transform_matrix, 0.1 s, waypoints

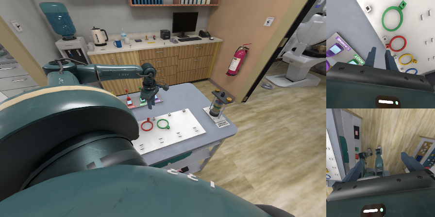R 351 -224 359, 0 0 -100, 0 -100 0, 110. L 363 449 115, 0 -1 -100, -93 -38 1, 27. Base. Head 46 44. Camera 86 60 545, 50 52 -69, 72 -69 0
right matrix: 1.000 0.000 0.000 0.351 0.000 -1.000 0.000 -0.224 0.000 0.000 -1.000 0.359; gripper: 0.110
left matrix: 0.378 -0.926 -0.004 0.363 -0.926 -0.378 -0.006 0.449 0.004 0.006 -1.000 0.115; gripper: 0.027
base: 0.000 0.000 0.000
head: 0.811 0.767

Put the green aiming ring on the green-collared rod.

right matrix: 1.000 0.000 0.000 0.351 0.000 -1.000 0.000 -0.224 0.000 0.000 -1.000 0.358
left matrix: 0.123 -0.992 -0.011 0.371 -0.992 -0.123 -0.011 0.367 0.009 0.013 -1.000 0.082
head: 0.805 0.767
